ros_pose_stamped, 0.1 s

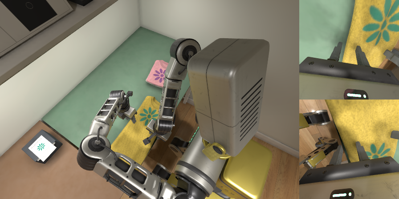R 272 18 808, 20 1 -98, 98 3 20, 39. L 433 23 806, -20 -1 -98, -98 -4 20, 41. Base. Camera 137 228 1595, 31 -41 -86, -81 -58 -2
right_pose: {position: {x: 0.2715, y: 0.0176, z: 0.8077}, orientation: {x: 0.691, y: 0.716, z: 0.072, w: 0.067}}
right_gripper: {position: 0.0394}
left_pose: {position: {x: 0.4333, y: 0.0229, z: 0.8061}, orientation: {x: 0.718, y: -0.689, z: -0.068, w: 0.072}}
left_gripper: {position: 0.0406}
base: {forward: 0.0000, left: 0.0000, turn_left: 0.000}

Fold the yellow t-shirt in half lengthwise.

right_pose: {position: {x: 0.2716, y: 0.0175, z: 0.7999}, orientation: {x: 0.690, y: 0.717, z: 0.072, w: 0.068}}
left_pose: {position: {x: 0.4331, y: 0.0229, z: 0.7982}, orientation: {x: 0.717, y: -0.690, z: -0.069, w: 0.072}}
base: {forward: -0.0002, left: 0.0000, turn_left: 0.000}
